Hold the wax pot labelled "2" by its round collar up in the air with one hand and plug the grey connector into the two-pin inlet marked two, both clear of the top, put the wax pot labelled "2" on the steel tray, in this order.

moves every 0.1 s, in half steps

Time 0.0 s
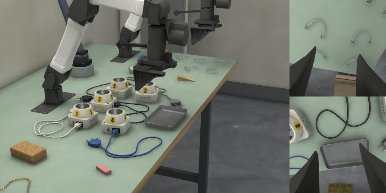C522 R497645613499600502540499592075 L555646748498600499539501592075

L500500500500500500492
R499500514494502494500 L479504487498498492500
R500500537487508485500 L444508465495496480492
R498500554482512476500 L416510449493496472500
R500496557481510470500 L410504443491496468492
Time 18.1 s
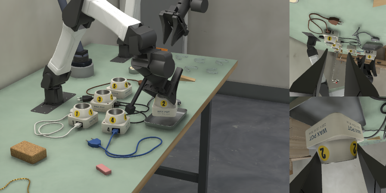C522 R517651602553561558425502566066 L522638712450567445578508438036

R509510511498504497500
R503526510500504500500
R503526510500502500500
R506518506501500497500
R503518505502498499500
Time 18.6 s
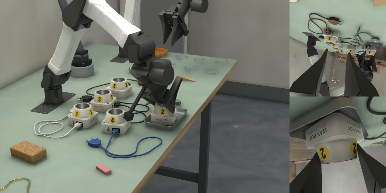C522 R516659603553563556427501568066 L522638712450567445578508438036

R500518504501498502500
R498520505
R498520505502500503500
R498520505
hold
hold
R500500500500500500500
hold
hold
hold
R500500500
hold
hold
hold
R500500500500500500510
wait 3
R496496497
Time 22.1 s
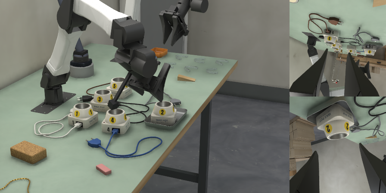C522 R505644591554563556427501569075 L522638712450567445578508438036

done
